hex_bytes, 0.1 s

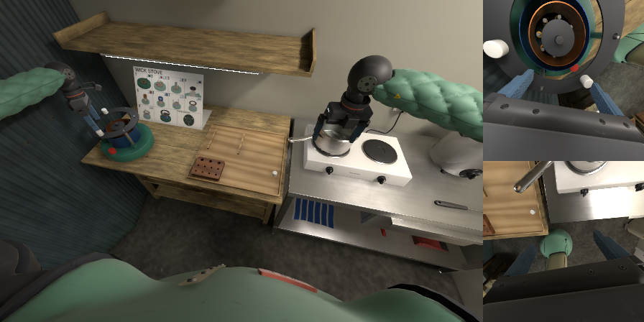R 307 432 424, 0 100 0, 100 0 -9, 110. L -666 555 640, 10 98 -17, 49 -19 -85, 110. Base. Camera 1557, 0 80 60, 100 0 0

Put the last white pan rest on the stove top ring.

8047FE80280080080000081481F7B37FD8037F25D8800800800
